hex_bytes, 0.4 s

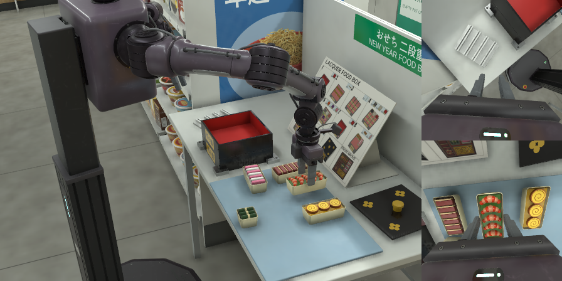R 230 900 1329, 0 100 0, 30 0 -96, 53. L -162 803 1833, 29 95 -15, -45 0 -89, 31. Base. Camera 980, -3 50 87, 100 6 0

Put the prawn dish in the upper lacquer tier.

6FB64A58C805805A898747FE8047FD800800800B84800800800
